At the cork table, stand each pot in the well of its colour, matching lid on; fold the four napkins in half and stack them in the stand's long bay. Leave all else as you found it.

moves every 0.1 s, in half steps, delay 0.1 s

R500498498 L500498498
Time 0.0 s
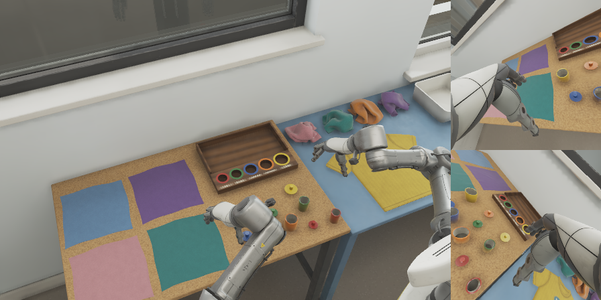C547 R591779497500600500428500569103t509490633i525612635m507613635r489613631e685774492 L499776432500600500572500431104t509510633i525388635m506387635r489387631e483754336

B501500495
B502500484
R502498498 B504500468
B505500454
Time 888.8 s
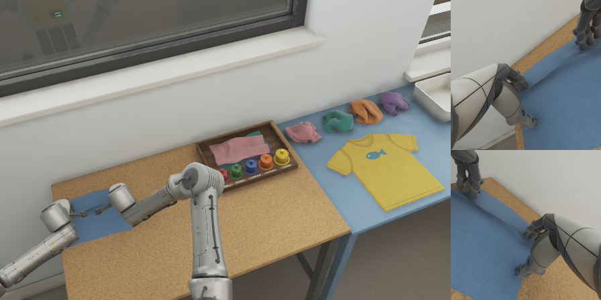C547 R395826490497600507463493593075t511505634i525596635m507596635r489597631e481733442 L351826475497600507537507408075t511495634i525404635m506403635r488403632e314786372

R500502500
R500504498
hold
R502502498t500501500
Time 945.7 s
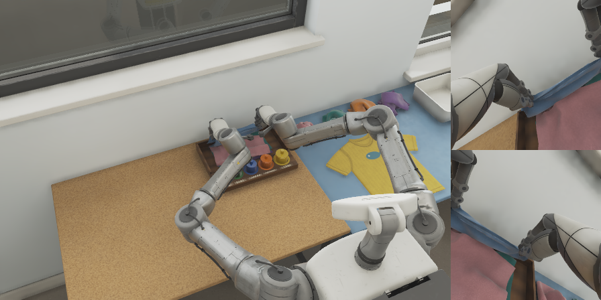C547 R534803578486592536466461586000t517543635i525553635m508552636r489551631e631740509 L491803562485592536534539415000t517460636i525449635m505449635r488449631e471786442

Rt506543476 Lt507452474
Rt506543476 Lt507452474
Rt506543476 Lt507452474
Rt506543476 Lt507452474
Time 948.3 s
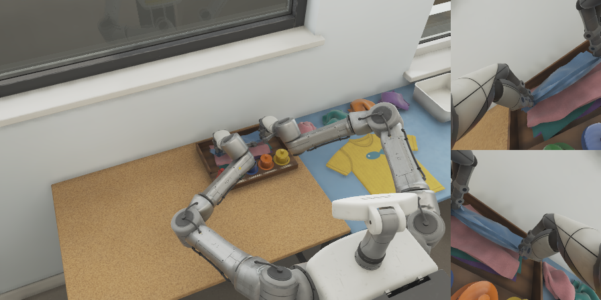C547 R538811567491597521463478590000t517543635i525553636m508553636r489551631e634737509 L496812550492597521536522409000t517460636i525449635m505449635r488449631e469787439

R504510494494500498500t506543476 L504512492494500498500t507452474
R502506494496500498500t506543476 L504508494496500498500t507452474
R502504494498500498500t506543476 L502506496t507452474
R500502496498500498500t506543476i494476488 L500502496498500500500t507452474
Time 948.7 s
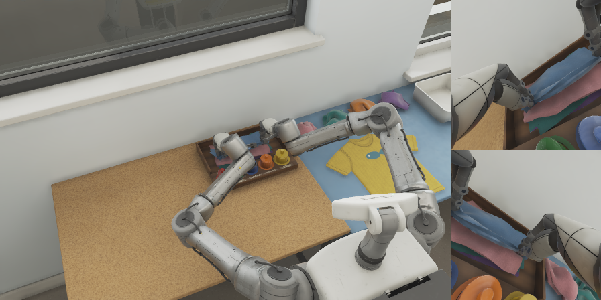C547 R539814566493598517463482591000t517543635i525554636m508553636r489551631e633737509 L496815549494598517536518409000t517460636i525449635m505449635r488449631e469788439

Rt506543476 Lt507452474
R502498498t506543476 L500498498t507452474
Rt506543476 Lt507452474
Rt506543476 Lt507452474
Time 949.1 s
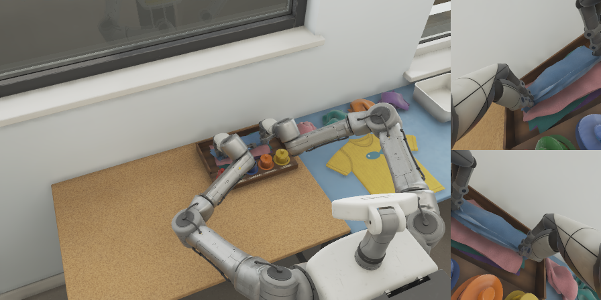C547 R539814565493599516463483591000t517543635i525553635m508553636r489551631e633737509 L496816549494598516536517408000t517459636i525449635m505449635r488449631e469788439

Rt506543476 Lt507452474
Rt506543476 Lt507452474
Rt506543476 Lt507452474
Rt506543476 Lt507452474
Rt506541477i494478488m498487492r500501500 Lt507454475i494520489m500511493r500499500
Rt503526487i497490495m498497496r500507501 Lt504469486i497509495m501502497r500493501
Rt499501497i500509501m500511499r500514501 Lt500496496i500491501m501487501r500485501
Rt498486500i500516500m501517500r500517501 Lt498511498i501483501m500483500r500483501
Rt497483501i500516499m501516500r500511499 Lt498515499i500480501m500484500r500489499
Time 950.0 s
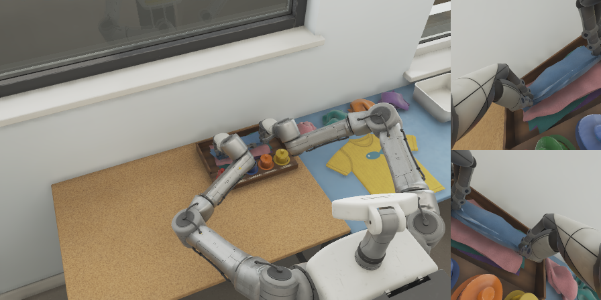C547 R539814565493599516463483591000t518545633i525558636m506556635r489558632e633737509 L496816549494598516536517408000t517457635i525445636m507444635r488442632e469788439

Rm500510500r500508499 Li499486500m500489500r500492499
Rt499495500i500504500 Lt499505500i499496499m500496500
Rm500501500
Ri500499500
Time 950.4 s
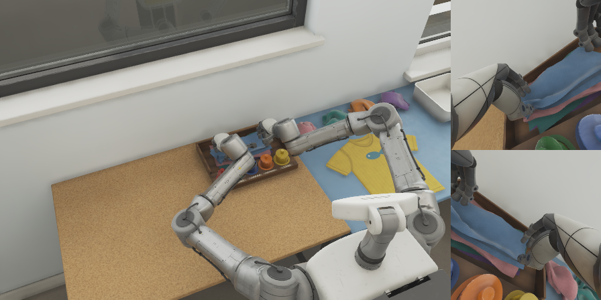C547 R539814565493599516463483591027t515529634i525573636m506572635r489572631e633737509 L496816549494598516536517408027t515471634i525428635m507428635r488428631e469788439

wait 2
R502498496 L502498496
R502498494
R502498492 L504498494
R504498492 L504498492
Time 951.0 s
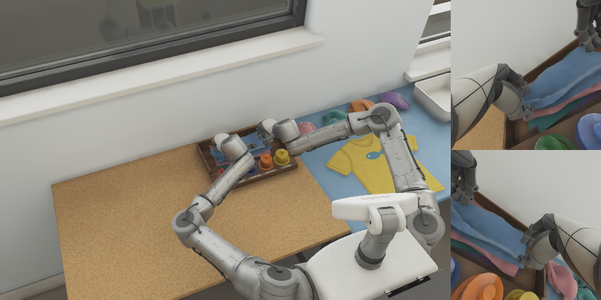C547 R539814565493599516463483591026t515529634i525572635m506572635r489572631e633737509 L496816549494598516536517409027t515471634i525428635m507428635r488427631e469788439

R506498492 L504498490
R504498490 L504496490
R504498490 L504498490
R506498490e496494498 L504498490
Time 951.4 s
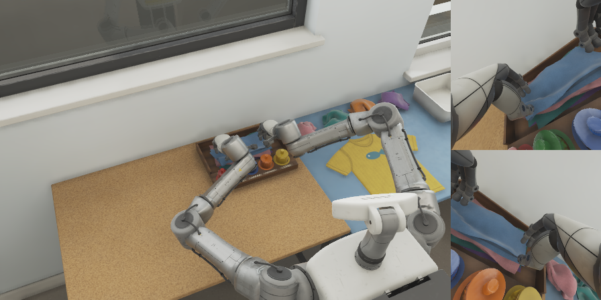C547 R540814563493598516463483591026t515529634i525572635m506572635r489572631e634737509 L497815547494598516536518409027t515471634i525428635m507428635r488427631e468788438

R506498490e498496498 L504498490
R504496490 L504498490
R504498490 L504498492
R504498492 L504498494
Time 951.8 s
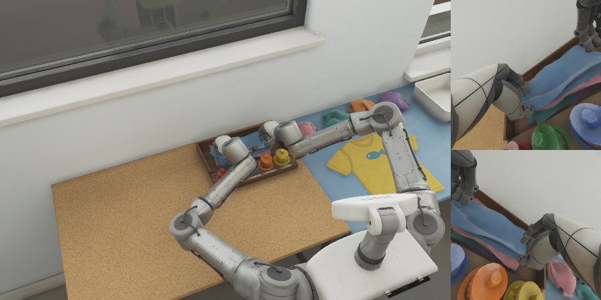C547 R540814561493598516463483591026t515529634i525572635m506572635r489572631e635736508 L498816545494598516536518408027t515471634i525428635m507428635r488427631e467789437

L502498494
R502498496 L502498494
hold
hold
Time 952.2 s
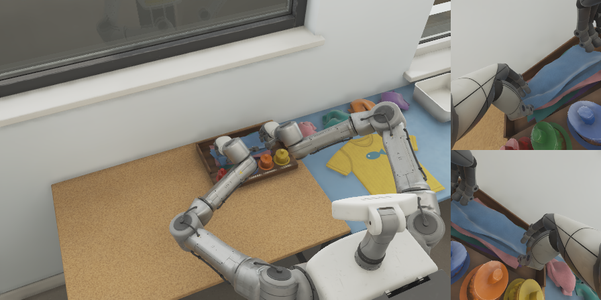C547 R541814561493598516463483591026t515529634i525572635m506572635r489572631e635736508 L498816544494598516536517408027t515471634i525428635m507428635r488427631e467789436

hold
R500494498 L500492500
R500488498 L500486498
R502480498 L502480498
R502472498 L502474498
